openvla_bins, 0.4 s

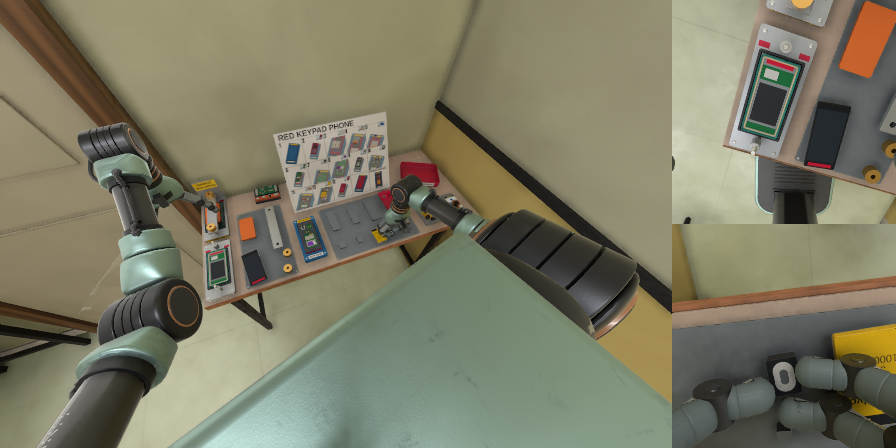R 210 31 856, 0 56 83, -96 23 -15, 5, tips 0 -14 130, 12 14 131, -12 4 129. L -401 -8 600, 0 57 82, 82 -47 33, 126, tips 0 75 145, 12 -74 147, -12 -74 147. Base. Head -35 55. Camera 735, 0 -57 -82

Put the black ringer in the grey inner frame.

113 119 116 128 128 128 0 128 128 128 128 128 128 128 128 128 128 128 128 128 128 128 255 128 128 128 128 128 128 128 128 128 128 128 128 128 128
